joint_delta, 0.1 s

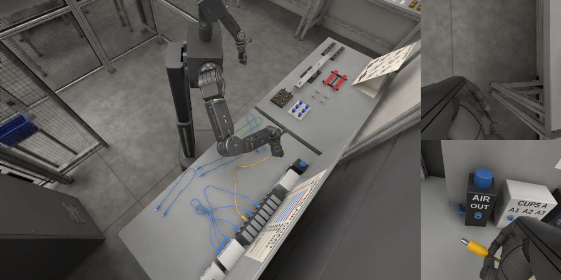R joints 24 63 -49 101 29 -67 124, 493 -383 105, 28 31 -91, 29 -93 -22, 0, tips 15 33 90, 16 46 91, 5 38 54, -9 36 49, -18 34 44. L joints 41 87 -85 102 127 -31 64, 369 343 136, 10 -93 -36, -29 -37 88, 10, tips 15 -23 90, 14 -56 92, 5 -37 62, -8 -34 55, -18 -33 50. Torso joints 933. Base. Camera 38 -846 1160, 3 46 -89, 100 -3 2

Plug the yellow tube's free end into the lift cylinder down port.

R416628554524696581560500t500506497i501494497m500500499r500500499l500501499 L500499500500498500502501i499500500m500500500r500500500l500500499 B500500500
